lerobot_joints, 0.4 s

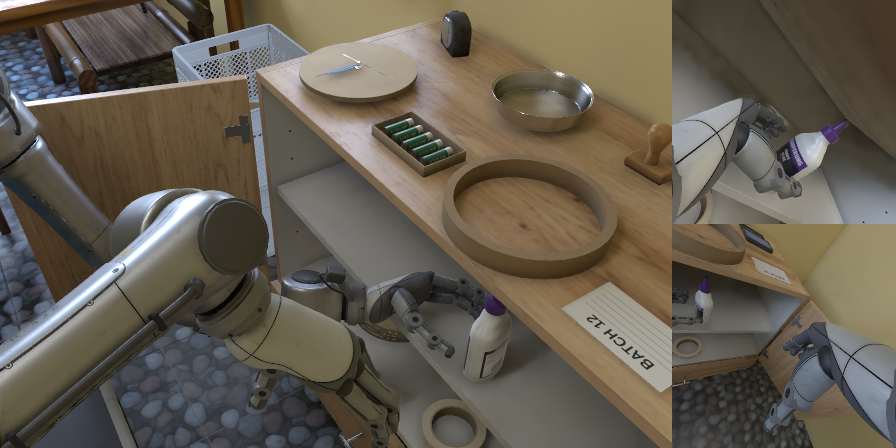R joints 93 48 -71 92 -112 79 -114, 671 -62 248, 0 0 -100, 100 0 0, 104, tips 9 -10 133, 25 112 135, 7 113 135, -11 113 131. L joints 22 6 -9 77 -56 -28 152, 804 224 73, 90 -43 -10, -44 -90 1, 81, tips 11 -1 134, 25 -99 136, 7 -99 136, -11 -99 131. Torso joints 415. Camera 778 -404 783, -19 74 -65, 97 23 -2
{"right_j1.pos": 93.1, "right_j2.pos": 47.9, "right_j3.pos": -70.8, "right_j4.pos": 91.8, "right_j5.pos": -112.1, "right_j6.pos": 79.1, "right_j7.pos": -114.3, "right_grip.pos": 100, "right_thumb_x.pos": 8.8, "right_thumb_y.pos": -9.9, "right_thumb_z.pos": 133.1, "right_index_x.pos": 24.9, "right_index_y.pos": 112.2, "right_index_z.pos": 134.9, "right_middle_x.pos": 6.5, "right_middle_y.pos": 112.7, "right_middle_z.pos": 135.4, "right_ring_x.pos": -11.4, "right_ring_y.pos": 113.1, "right_ring_z.pos": 131.4, "left_j1.pos": 21.9, "left_j2.pos": 5.9, "left_j3.pos": -8.8, "left_j4.pos": 77.4, "left_j5.pos": -55.7, "left_j6.pos": -27.7, "left_j7.pos": 151.9, "left_grip.pos": 78, "left_thumb_x.pos": 10.5, "left_thumb_y.pos": -1.3, "left_thumb_z.pos": 134.1, "left_index_x.pos": 25.1, "left_index_y.pos": -98.8, "left_index_z.pos": 135.5, "left_middle_x.pos": 6.6, "left_middle_y.pos": -98.9, "left_middle_z.pos": 135.7, "left_ring_x.pos": -11.4, "left_ring_y.pos": -99.4, "left_ring_z.pos": 131.5, "t1.pos": 414.7}

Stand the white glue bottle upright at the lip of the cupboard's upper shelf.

{"right_j1.pos": 93.1, "right_j2.pos": 47.8, "right_j3.pos": -70.9, "right_j4.pos": 91.8, "right_j5.pos": -112.1, "right_j6.pos": 79.1, "right_j7.pos": -114.3, "right_grip.pos": 100, "right_thumb_x.pos": 8.8, "right_thumb_y.pos": -9.9, "right_thumb_z.pos": 133.1, "right_index_x.pos": 24.9, "right_index_y.pos": 112.2, "right_index_z.pos": 134.9, "right_middle_x.pos": 6.5, "right_middle_y.pos": 112.7, "right_middle_z.pos": 135.4, "right_ring_x.pos": -11.4, "right_ring_y.pos": 113.0, "right_ring_z.pos": 131.4, "left_j1.pos": 13.2, "left_j2.pos": 3.0, "left_j3.pos": -13.4, "left_j4.pos": 93.4, "left_j5.pos": -55.8, "left_j6.pos": -43.0, "left_j7.pos": 144.3, "left_grip.pos": 99, "left_thumb_x.pos": 9.5, "left_thumb_y.pos": 7.7, "left_thumb_z.pos": 134.1, "left_index_x.pos": 25.1, "left_index_y.pos": -110.3, "left_index_z.pos": 135.6, "left_middle_x.pos": 6.6, "left_middle_y.pos": -111.4, "left_middle_z.pos": 135.7, "left_ring_x.pos": -11.4, "left_ring_y.pos": -111.1, "left_ring_z.pos": 131.5, "t1.pos": 415.4}
